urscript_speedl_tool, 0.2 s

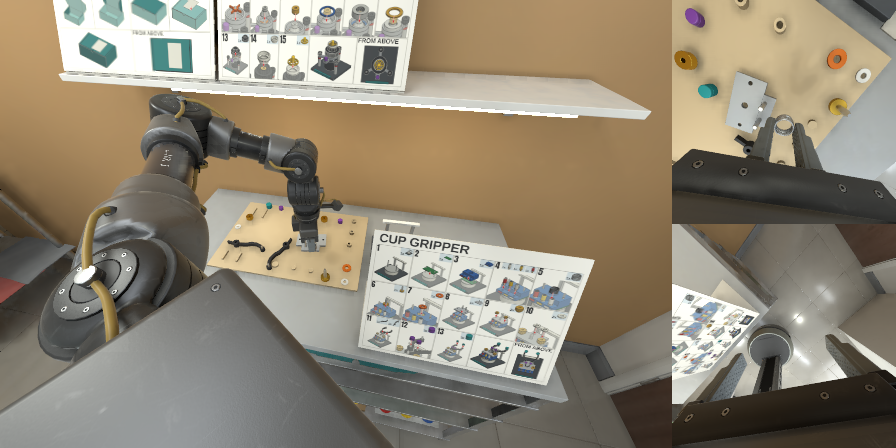R 539 267 66, 0 100 0, 72 0 -69, 110. L -74 568 501, 2 100 5, 11 5 -99, 26. Base. Head 44 44. Camera 644, 0 70 72, 100 0 0

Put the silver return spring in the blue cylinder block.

speedl(in_tool([0.000, 0.000, 0.000, 0.00, 0.00, 0.00]), a=5) # right
rq_move(0) # right
speedl(in_tool([0.230, 0.001, -0.049, 0.11, 0.05, -0.22]), a=5) # left
rq_move(255) # left
set_base([0.000, 0.000, 0.00])
set_head([0.00, 0.00])
